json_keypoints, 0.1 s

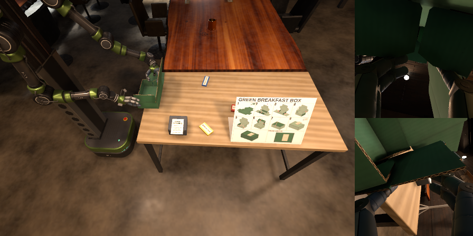R 531 -149 895, 98 -9 -19, 16 -30 94, 53, tips 0 -36 145, 12 34 147, -12 34 146. L 585 103 885, -6 -99 -11, 99 -5 -11, 49, tips 0 49 151, 12 -18 143, -12 -16 143. Base. Camera 938 -889 1817, -11 56 -82, 99 8 -7
{"right": {"points": [413.9, -138.2, 917.9, 525.4, -138.3, 860.8, 536.8, -160.2, 929.0], "thumb": [0.0, -35.9, 145.5], "index": [11.5, 33.7, 146.6], "middle": [-11.5, 33.8, 146.4]}, "left": {"points": [592.1, 222.5, 898.5, 619.0, 101.8, 881.3, 550.5, 105.1, 889.2], "thumb": [0.0, 49.1, 151.3], "index": [11.5, -17.9, 143.5], "middle": [-11.5, -16.1, 143.2]}, "base": [0.0, 0.0, 0.000]}

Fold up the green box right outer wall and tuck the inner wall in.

{"right": {"points": [413.6, -129.0, 899.2, 528.8, -130.7, 849.3, 536.6, -139.4, 922.0], "thumb": [0.0, -36.3, 145.7], "index": [11.5, 34.3, 146.1], "middle": [-11.5, 33.6, 146.2]}, "left": {"points": [586.6, 220.6, 883.1, 611.4, 99.7, 865.3, 544.7, 103.3, 877.2], "thumb": [0.0, 49.0, 151.4], "index": [11.5, -15.7, 142.9], "middle": [-11.5, -15.8, 143.0]}, "base": [-0.2, -0.1, 0.000]}
